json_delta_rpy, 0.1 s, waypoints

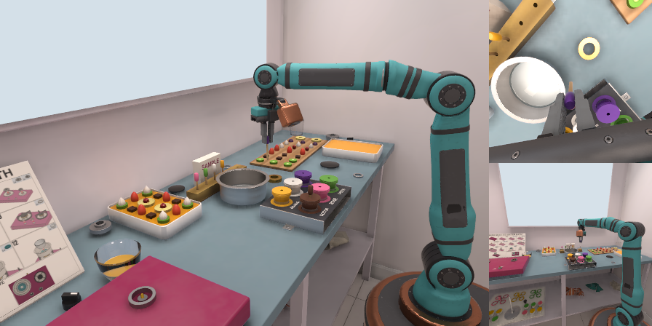R 619 310 188, 1 0 -100, -26 -97 0, 14. Base. Camera -202 1181 524, 69 -64 -33, -68 -73 -2

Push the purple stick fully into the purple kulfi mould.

{"arm": {"position": {"x": -91.7, "y": -27.7, "z": 16.9}, "rotation": {"roll": 0.0, "pitch": 0.6, "yaw": -0.1}, "grip": 0.00}, "base": {"forward": 0.4, "left": 0.1, "turn_left": 0.0}}
